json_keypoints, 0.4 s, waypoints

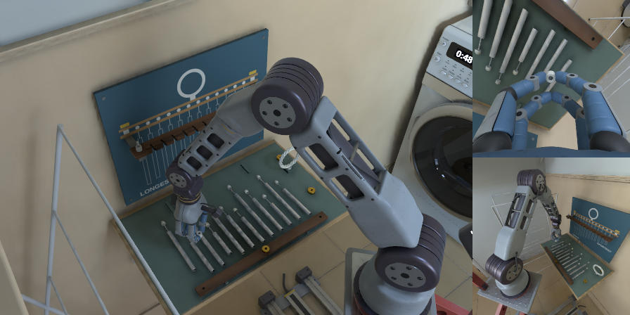R 775 -127 117, 1 0 -100, 18 98 0, 10, tips 18 -13 146, 18 12 146, -18 6 144, -18 -6 144. Base. Camera 505 582 1165, 14 -69 -71, -98 -19 -1
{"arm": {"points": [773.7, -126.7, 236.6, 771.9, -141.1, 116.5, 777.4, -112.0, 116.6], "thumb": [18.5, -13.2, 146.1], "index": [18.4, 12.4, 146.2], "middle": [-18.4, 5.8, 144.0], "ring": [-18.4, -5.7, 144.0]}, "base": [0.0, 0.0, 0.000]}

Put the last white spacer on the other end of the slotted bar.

{"arm": {"points": [743.3, -199.9, 299.9, 737.4, -208.2, 179.9, 749.4, -192.2, 179.9], "thumb": [18.5, -3.1, 141.2], "index": [18.4, -3.5, 139.8], "middle": [-18.4, -3.1, 139.0], "ring": [-18.4, 3.1, 138.9]}}
